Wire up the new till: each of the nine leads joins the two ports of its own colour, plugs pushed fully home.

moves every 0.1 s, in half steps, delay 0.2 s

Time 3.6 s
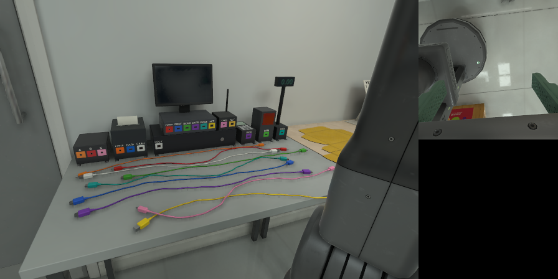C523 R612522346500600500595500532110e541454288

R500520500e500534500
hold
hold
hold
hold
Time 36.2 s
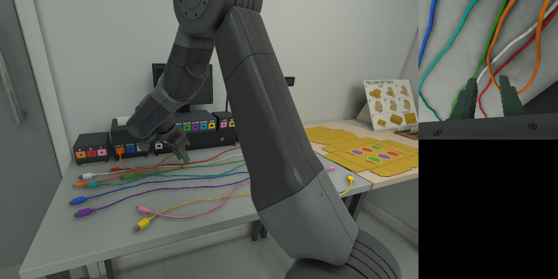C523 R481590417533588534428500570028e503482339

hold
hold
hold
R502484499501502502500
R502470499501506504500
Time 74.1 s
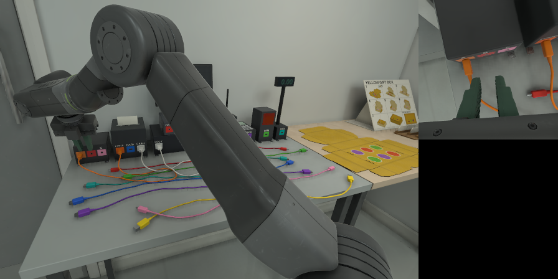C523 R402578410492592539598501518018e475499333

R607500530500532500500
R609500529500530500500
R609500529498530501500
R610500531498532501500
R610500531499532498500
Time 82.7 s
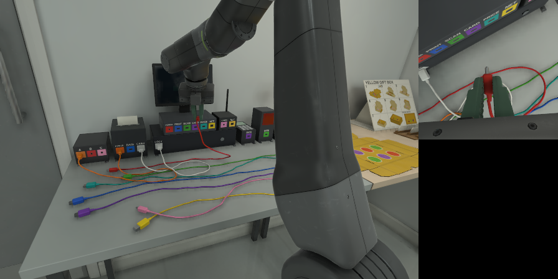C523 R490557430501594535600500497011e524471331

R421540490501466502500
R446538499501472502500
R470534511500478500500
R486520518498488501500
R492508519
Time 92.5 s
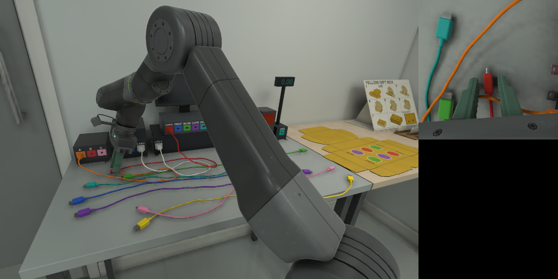C523 R423595404471594482445500584024e489496349

R503496500500500500476
hold
hold
R502498499
hold
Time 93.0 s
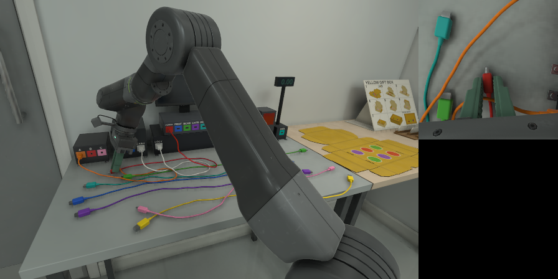C523 R423596404471594482446500584011e489496349

hold
R502484499500502500500
R502470499500506500500
R501466502500518500500
R501470502500530500500
R501470502501536502500
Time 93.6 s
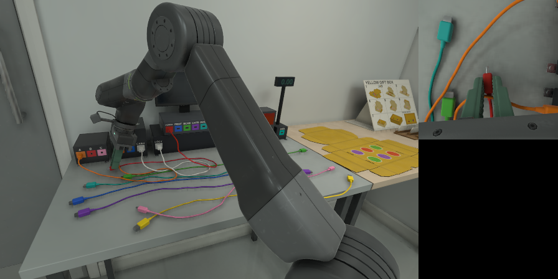C523 R422592404471594483449500586011e490495348

R500472500501536502500
R498472501500536500500
R496474501500536500500
R490474500500536500500
R486478498500536500500
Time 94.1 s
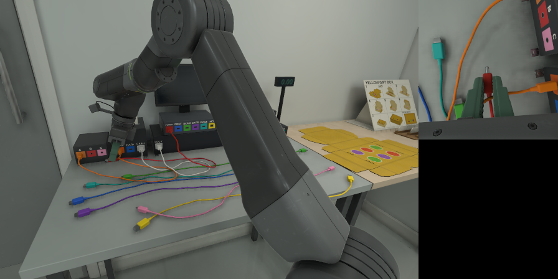C523 R422585405466594494480500598011e493490343

R482484496501536502500
R479488496501536502500
R478494497501536502500
R478496497498536501500
R476498496498536501500
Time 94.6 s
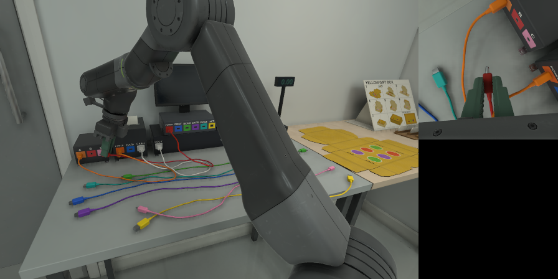C523 R417580405466594506514499599011e493487338

R476496496501538502500
R478498494501538502500
R479496496500536500500
R478498497500536500500
R478498497500536500500
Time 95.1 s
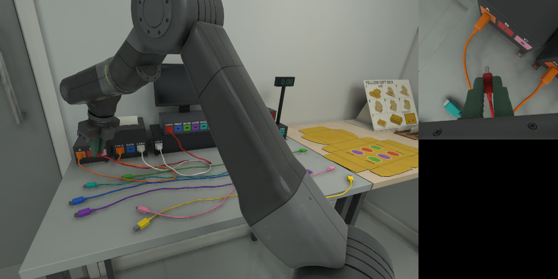C523 R409580404470594518550500587011e488488334

R478500494501536502500
R479500496501536502500
R483506498500536500500
R486512501500538500500
R491518505501538502500
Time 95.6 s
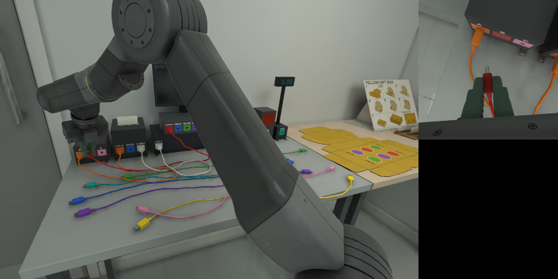C523 R403581403476594526574500568011e484491332

R498522507501536502500
R502520509500534503500
R502518509498530501500
R498512514500518500500
R496504518
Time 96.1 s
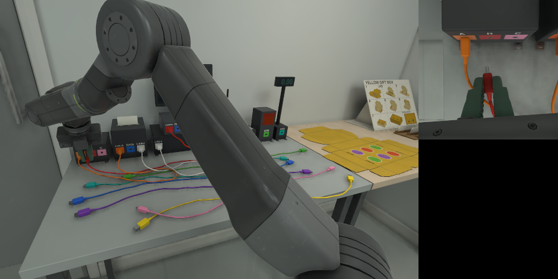C523 R402586405486593533592501539011e478497333

R499500511500502500500
hold
hold
hold
R499496511
R496496524500498500500
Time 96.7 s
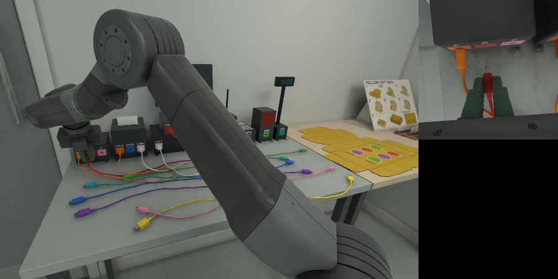C523 R401588408488594533594500534011e475500334

R494498528
R494498525
R494496522501500502500
R495498519
R495496519
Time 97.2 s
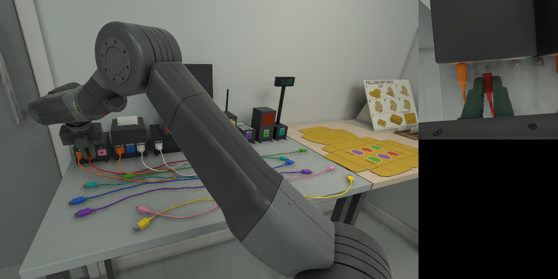C523 R399588414488594533594500534011e473504338

R491496525
R489496529
R487498533
R489498529
R491498525
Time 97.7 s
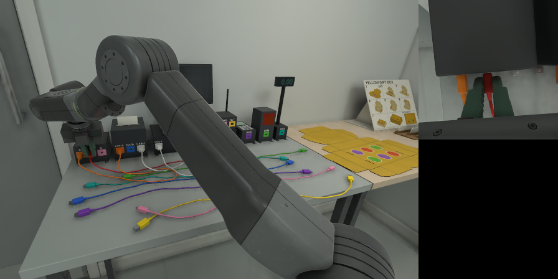C523 R398588416489594531594499534011e472508340

R496498511505498503500
R500496497502498503500
R503496495
hold
hold
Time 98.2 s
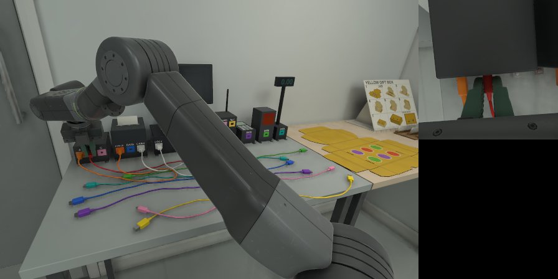C523 R398588416489594531594500535011e472507340

R504496499500500500510
R503496498500500500507
R503496498
hold
hold
hold
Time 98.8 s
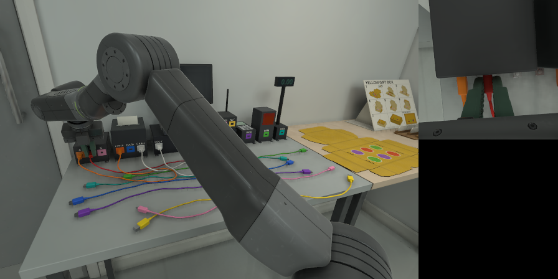C523 R398588416488594531594500535017e472506340

hold
hold
R504484492500502500500
R510466484501504502500
R525448473501508502500
R544442468500516500500
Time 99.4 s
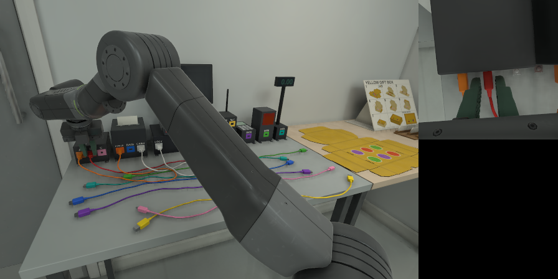C523 R399586415489594531594500534018e473506339

R572450485500520500500
R597464510500522500510
R608470525500524500500
R608472525500524500500
R607472523500522500500
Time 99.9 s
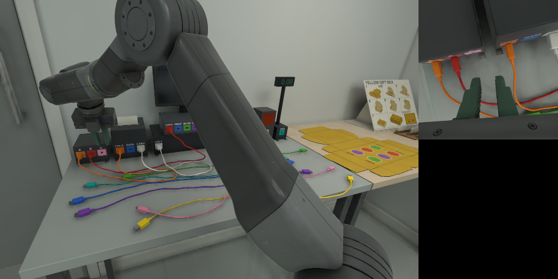C523 R419573413494594533599501516018e487489334

R607472526499522498500
R607470526500522497500
R608472525502524499500
R610474523500524500500
R608478525500522500500
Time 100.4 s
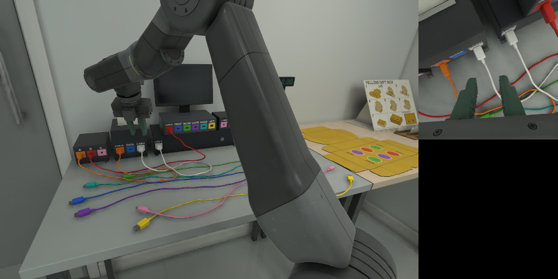C523 R445566419501594534600500497028e499481334

R609486526500522500500
R611492525500522500500
R611498525500524500500
R610504523500524497500
R610512523500522497500
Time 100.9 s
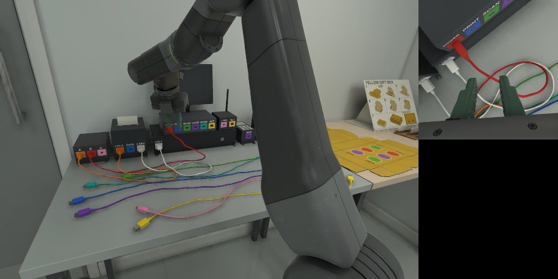C523 R474563427507594533597501476028e513475333

R608514525500522500500
R608516525500522500500
R607518523502524499500
R607518523502524499500
R608516522500522500500
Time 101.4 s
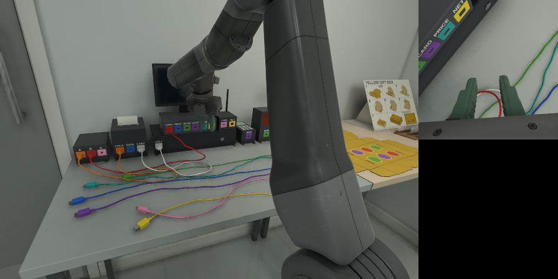C523 R504567433515594530590500456028e523473337

R608516522500522500500
R607518523502522499500
R607518526502522499500
R607516523500524500500
R607516523500524500500
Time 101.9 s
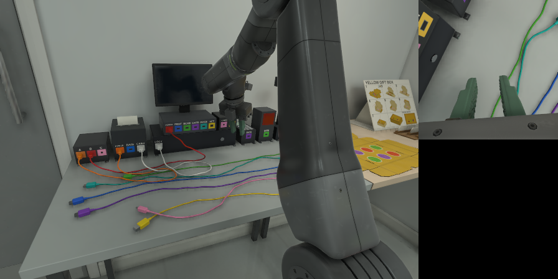C523 R536573441521594526577501436028e532475344

R607518523502522499500
R607518523502522499500
R607516523500522500500
R606516521500522500500
R604518523500522497500
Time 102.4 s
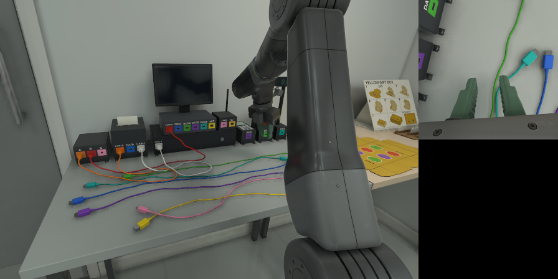C523 R565578448526594521561501421028e542480354

R604518523500524497500
R604516523500524500500
R597516520502520499500
R585518517502518499500
R561518510502514499500
